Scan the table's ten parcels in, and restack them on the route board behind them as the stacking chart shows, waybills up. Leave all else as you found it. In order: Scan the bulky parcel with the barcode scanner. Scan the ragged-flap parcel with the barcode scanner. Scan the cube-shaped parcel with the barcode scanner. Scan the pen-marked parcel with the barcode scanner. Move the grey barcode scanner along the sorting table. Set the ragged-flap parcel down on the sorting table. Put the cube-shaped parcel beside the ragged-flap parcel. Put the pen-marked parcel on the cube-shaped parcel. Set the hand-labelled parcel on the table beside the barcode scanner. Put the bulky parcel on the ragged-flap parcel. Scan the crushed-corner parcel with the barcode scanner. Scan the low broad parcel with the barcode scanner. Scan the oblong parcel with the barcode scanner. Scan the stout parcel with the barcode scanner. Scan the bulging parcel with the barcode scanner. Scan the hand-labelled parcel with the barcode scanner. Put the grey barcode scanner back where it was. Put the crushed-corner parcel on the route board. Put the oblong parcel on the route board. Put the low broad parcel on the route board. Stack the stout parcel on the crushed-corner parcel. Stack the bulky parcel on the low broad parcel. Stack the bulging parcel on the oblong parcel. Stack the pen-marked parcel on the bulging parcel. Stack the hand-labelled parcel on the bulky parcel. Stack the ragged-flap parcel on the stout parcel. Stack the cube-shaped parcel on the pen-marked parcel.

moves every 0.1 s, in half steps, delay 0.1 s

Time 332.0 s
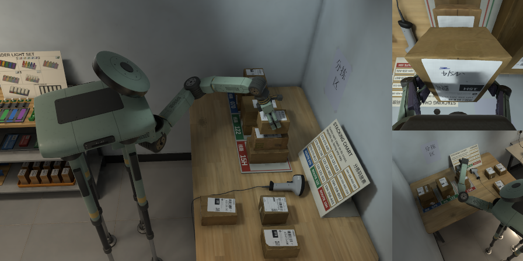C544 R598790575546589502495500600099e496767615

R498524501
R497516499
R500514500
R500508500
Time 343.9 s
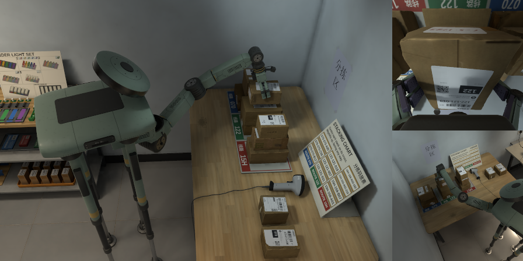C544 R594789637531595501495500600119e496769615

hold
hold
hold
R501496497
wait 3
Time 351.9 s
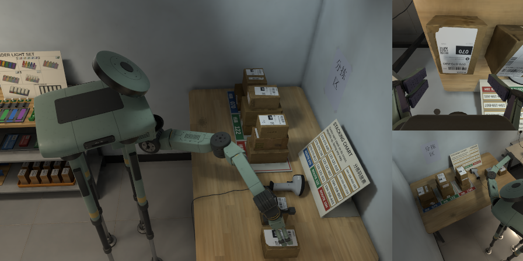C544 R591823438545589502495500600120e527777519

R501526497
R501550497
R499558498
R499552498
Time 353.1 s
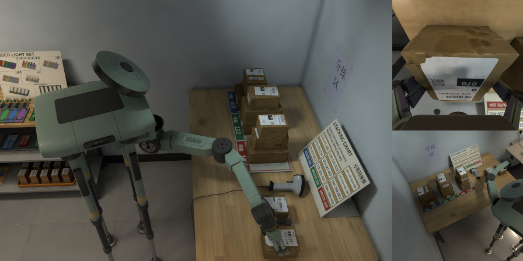C544 R591843437545589502495500600120e529787520

hold
hold
hold
hold
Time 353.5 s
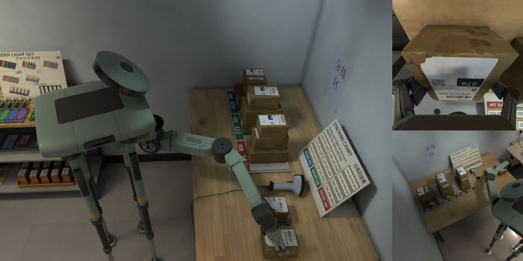C544 R591843437545589502495500600112e529787520

R500500500
hold
R500500500500500500493
R500500500500500500504
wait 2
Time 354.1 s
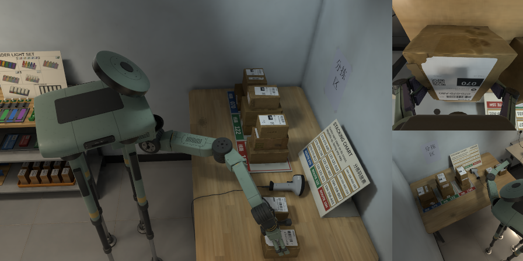C544 R591843437545589502495500600111e529787520

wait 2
R500484500
R500464500
R500440500
R500422500
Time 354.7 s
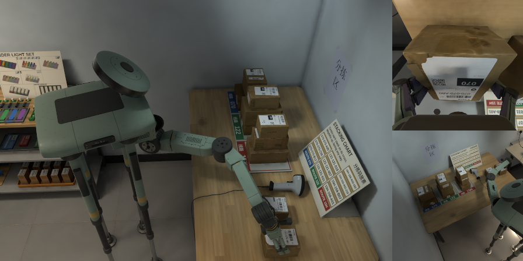C544 R591840437545589502496500600111e529785520

R500406500
R500396500
R499392498
R499398498500500500500
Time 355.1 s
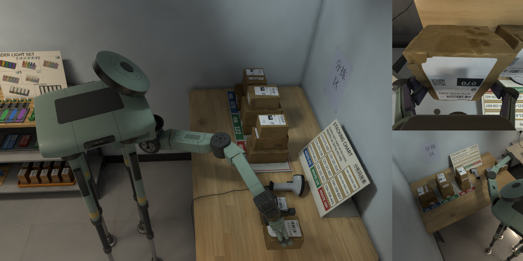C544 R591821437545589502496500600111e527776518

R500418500
R500442500
R500468500
hold
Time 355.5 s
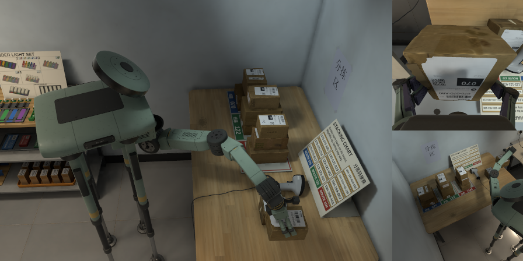C544 R591803437545589502496500600111e523768515

hold
hold
hold
R500498500
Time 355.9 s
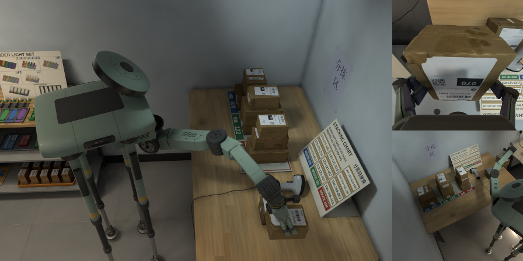C544 R591802437545589502496500600111e523768514

B504504504
B510512510
B518521516
B524529521
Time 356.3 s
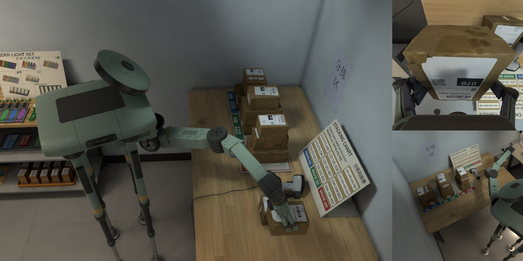C544 R594802445545589503494499600111e524768518

B528534526
B531537529
B531538530
B530536528
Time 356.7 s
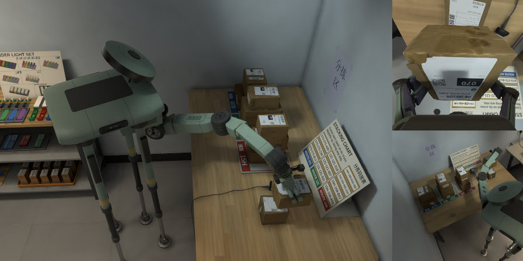C544 R607802486545589507485500599111e530768554

B527532525
B523527521
B516520516
B510512509
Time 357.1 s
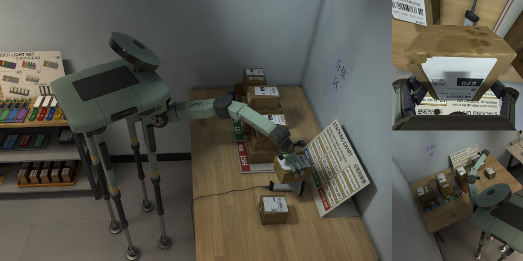C544 R613802513544589509479500598111e533768575

hold
hold
hold
hold
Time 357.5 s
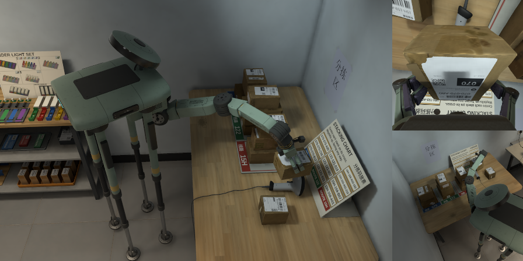C544 R614802516544589510478500598111e533768580

hold
hold
hold
R497476519
R494452537500502500500
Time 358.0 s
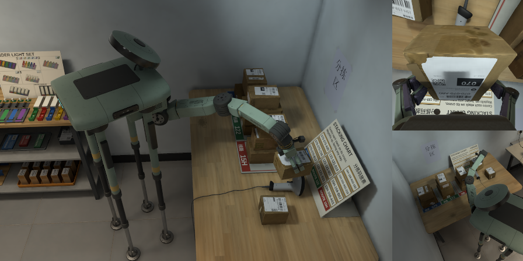C544 R614802517544589510478500598111e533767582

R493430555
R493420564500502500500
R491414569500502500500
R489410572
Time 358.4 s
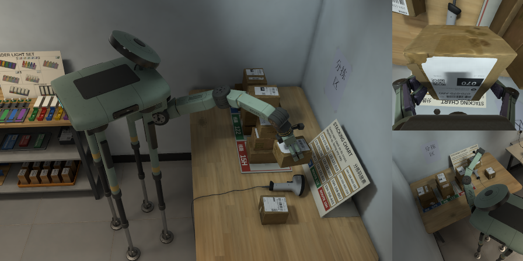C544 R613789527545589509479500598111e532761590

R489410572501502502500
R491414569
R491418576500502500500
R490426583500504500500
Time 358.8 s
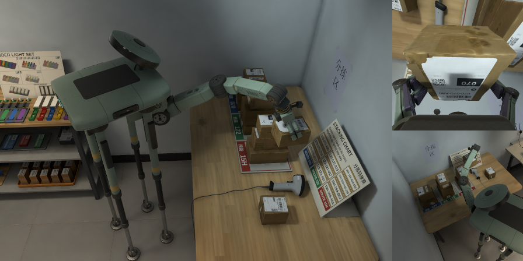C544 R610768545544589508481500598111e527750602

R488446594
R487466601502502499500
R488482610502502499500
R486492610500502500500
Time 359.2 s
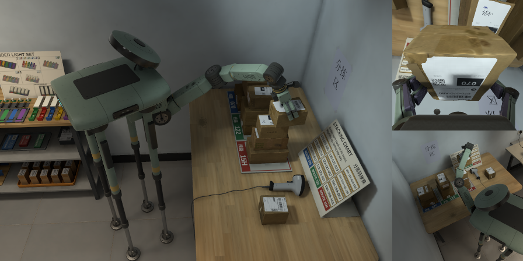C544 R608757566546589508484500599111e522746619

R486500610499502503500
R486500610501502502500e472514582
R486500610500502500500
R485500613500502500500
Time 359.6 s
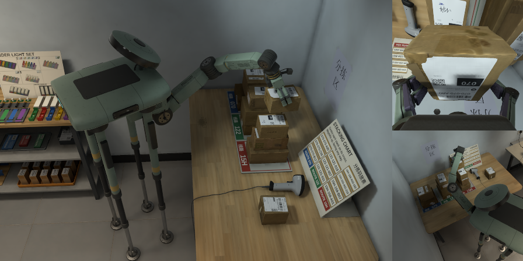C544 R605757587545589506486500599111e517747633

R485498613501502502500
R485498608501502502500
R484498611500502500500
R484500611500502500500
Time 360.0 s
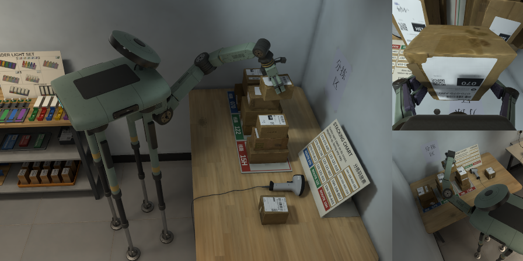C544 R602757611545589506487500599111e509750648

R485500613501502502500
R486500610501502502500
R486498610500502500500e472518536
R484500611
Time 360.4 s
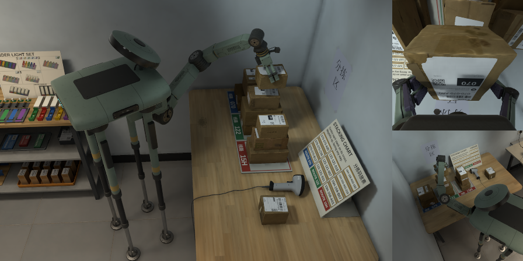C544 R599757635545589505490500599111e501753659

R485506608502502499500
R485514608502504499500
R486526604
R488538603500502500500
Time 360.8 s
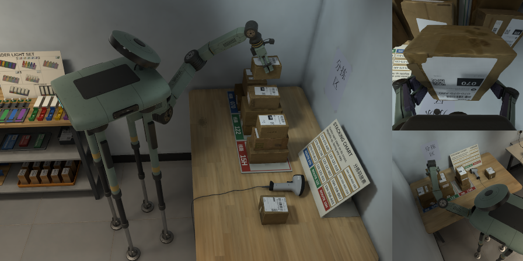C544 R596760662546589503492500600111e494758668

R488548599
R486554595502502499500
R486558595
R488556590500502500500
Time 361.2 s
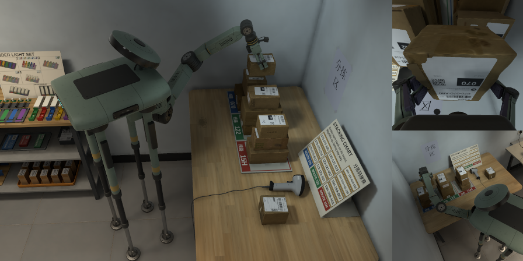C544 R594769681546589503494500600111e490764672

R489544572
R492530551
R496514526
hold
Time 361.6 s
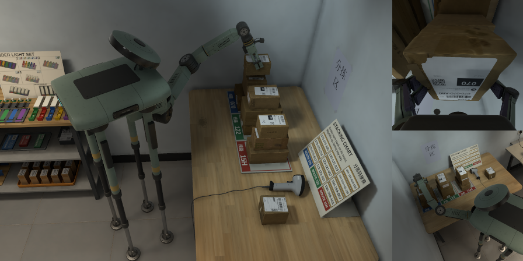C544 R592779697546589502495500600111e488769676

R500498500
hold
R500498500500502500500
hold
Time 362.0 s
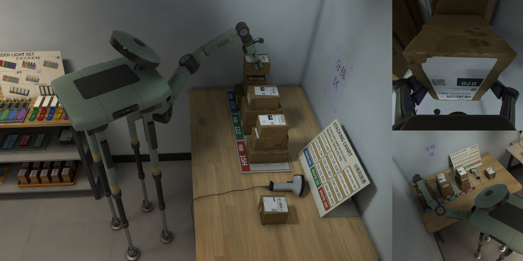C544 R592780698546589503495500600111e487770676

R500508500
R502526499
R502534499499500498500
R501530497
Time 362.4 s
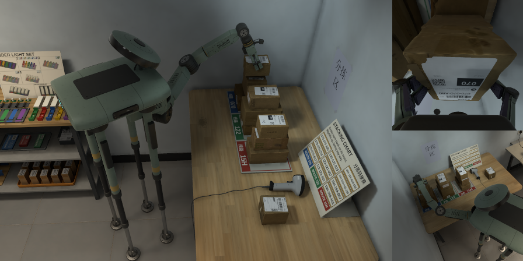C544 R592782698546589502496500600111e487771677

R499520498
R500514500e502518504
R500512500e503514503
hold
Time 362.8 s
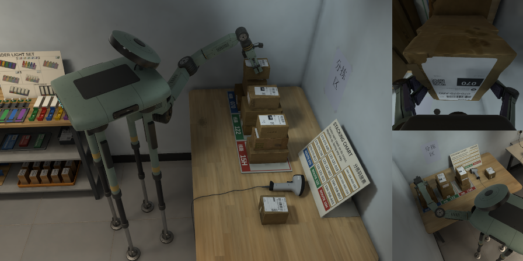C544 R592788698546589502496500600111e486776679

hold
R498500501500500500510
hold
hold
